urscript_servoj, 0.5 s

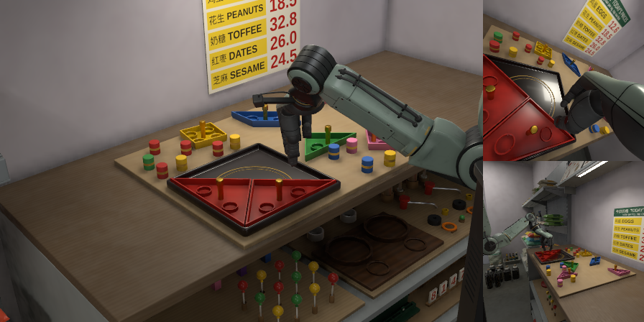R joints -71 1 119 -35 -101 54, 321 371 105, 2 0 -100, 100 8 2, 12, tips 19 34 149, 21 79 150, 8 52 87, -13 48 80. Torso joints 745. Base. Camera -898 451 726, 89 2 -46, 0 -100 -4
servoj([-1.2407, 0.0208, 2.0782, -0.6088, -1.7560, 0.9344])
rq_move(227)
set_thumb([0.019, 0.034, 0.149])
set_index([0.021, 0.079, 0.150])
set_middle([0.008, 0.052, 0.087])
set_ring([-0.013, 0.048, 0.080])
set_torso([0.745])
set_base([0.000, 0.000, 0.0000])

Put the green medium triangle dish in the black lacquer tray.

servoj([-0.8322, -0.0266, 2.1335, -0.2571, -1.4753, 0.3678])
set_index([0.020, 0.079, 0.150])
set_middle([0.007, 0.053, 0.090])
set_base([0.000, 0.000, -0.0001])
